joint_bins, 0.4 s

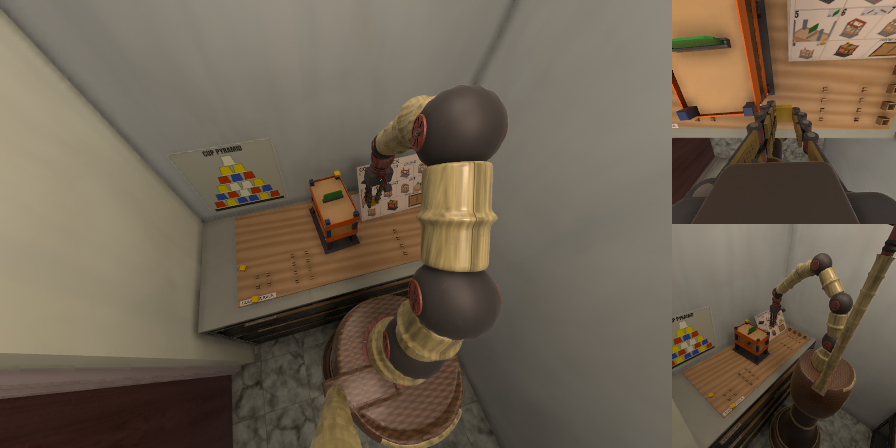R joints 14 12 30 95 0 43 -16, 561 -128 314, 0 0 -100, 4 -100 0, 25. Torso joints 396. Base. Camera 44 172 1054, 51 -14 -85, -26 -96 0

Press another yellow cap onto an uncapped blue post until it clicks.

108 118 131 139 128 123 144 1 128 128 128 128
